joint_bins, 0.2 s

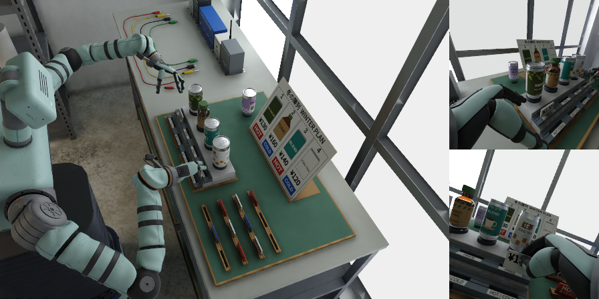R joints 57 51 -41 130 39 -92 119, 566 -96 84, 44 40 -80, 90 -21 39, 0, tips 16 50 97, 18 60 106, 3 59 106. L joints 48 73 -16 93 131 -70 36, 579 273 115, -18 -68 -71, -97 26 0, 74, tips 13 5 105, 18 -80 107, 4 -84 106. Torso joints 132. Base. Camera 357 -796 1089, 25 58 -78, 93 -35 4

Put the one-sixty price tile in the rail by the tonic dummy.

146 95 113 113 122 101 135 0 128 128 128 128 128 128 128 128 128 128 128 128 128 128 128 128 236 128 128 128 128 128 128 128 128 128 128 128 128 128
